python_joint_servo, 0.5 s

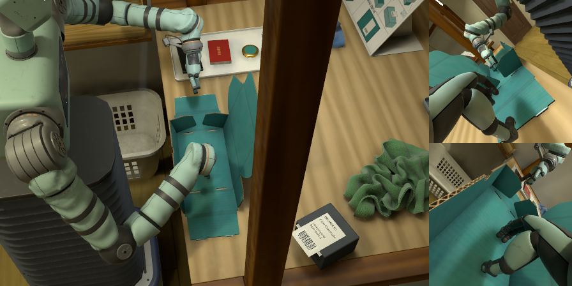R joints 23 23 -28 105 73 -86 -18, 422 -70 816, 17 -1 -99, 18 98 2, 48, tips 13 9 105, 18 70 106, 3 70 105. L joints 25 48 -24 94 122 -84 -45, 423 205 851, 0 -23 -97, -2 97 -23, 30, tips 13 -10 94, 13 -67 92, 5 -37 62. Torso joints 274. Base. Camera 309 -953 2082, 9 60 -79, 99 -17 -1
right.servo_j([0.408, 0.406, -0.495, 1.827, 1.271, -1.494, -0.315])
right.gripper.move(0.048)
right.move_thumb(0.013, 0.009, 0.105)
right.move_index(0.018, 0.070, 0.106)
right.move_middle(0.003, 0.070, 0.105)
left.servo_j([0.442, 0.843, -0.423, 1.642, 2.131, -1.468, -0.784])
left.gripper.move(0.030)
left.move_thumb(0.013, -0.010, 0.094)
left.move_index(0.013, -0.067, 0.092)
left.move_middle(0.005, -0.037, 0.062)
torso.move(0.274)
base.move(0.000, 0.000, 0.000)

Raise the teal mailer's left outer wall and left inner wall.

right.servo_j([0.398, 0.398, -0.495, 1.802, 1.263, -1.468, -0.352])
right.gripper.move(0.034)
right.move_thumb(0.015, 0.015, 0.104)
right.move_index(0.018, 0.069, 0.105)
left.servo_j([0.433, 0.808, -0.430, 1.580, 2.111, -1.464, -0.844])
left.gripper.move(0.029)
left.move_thumb(0.013, -0.011, 0.091)
left.move_middle(0.005, -0.037, 0.063)
